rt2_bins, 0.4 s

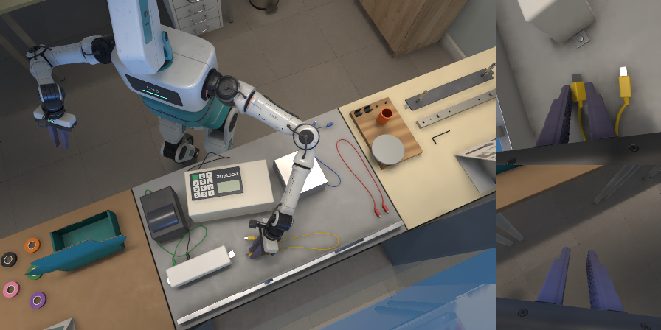R 409 -332 210, 42 -11 -90, 13 -97 18, 24. L 490 509 27, 46 -23 -86, -83 -45 -33, 20. Base. Camera 624 563 1458, -31 -14 -94, -38 93 -1

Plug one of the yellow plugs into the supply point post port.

0 128 128 128 128 128 128 207 133 131 129 128 128 128 216 128 128 128
